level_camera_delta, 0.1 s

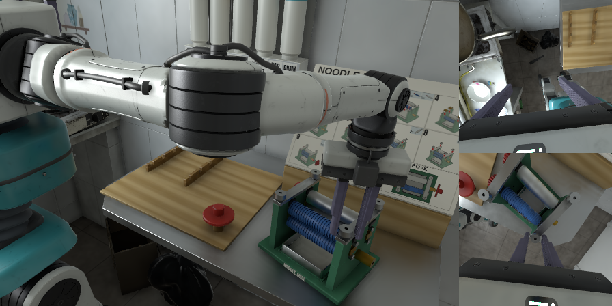R 227 406 468, 0 100 0, 97 0 -23, 33. L -524 172 958, 0 100 0, 87 0 -49, 128. Base. Camera 578, 1 47 88, 100 -2 0

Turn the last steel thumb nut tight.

R500501500500446500500 L500500500 B500500500
